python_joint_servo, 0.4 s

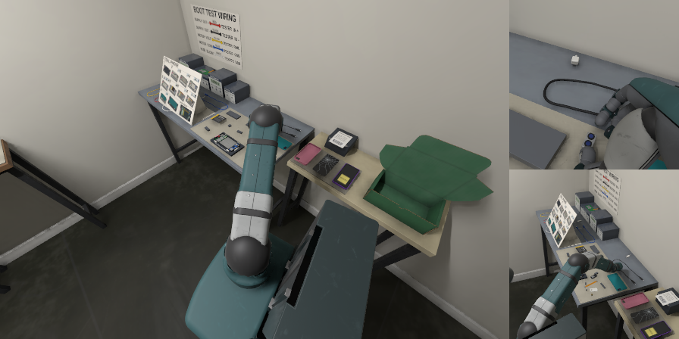R joints 68 57 75 1 45, 372 -690 854, 50 -12 -86, -21 -98 1, 18, tips 17 24 106, 17 70 107, 6 44 75. Torso joints 592. Base. Head -59 50. Camera -21 106 1540, 33 -55 -77, -86 -51 0
arm.servo_j([1.192, 0.988, 1.309, 0.015, 0.777])
arm.gripper.move(0.018)
arm.move_thumb(0.017, 0.024, 0.106)
arm.move_index(0.017, 0.070, 0.107)
arm.move_middle(0.006, 0.044, 0.075)
torso.move(0.592)
base.move(0.000, 0.000, 0.000)
head.move(-1.035, 0.874)

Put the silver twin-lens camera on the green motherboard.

arm.servo_j([1.192, 0.994, 1.309, 0.008, 0.778])
arm.gripper.move(0.011)
arm.move_thumb(0.018, 0.029, 0.106)
arm.move_index(0.018, 0.065, 0.107)
base.move(0.000, 0.000, -0.001)
head.move(-1.033, 0.875)
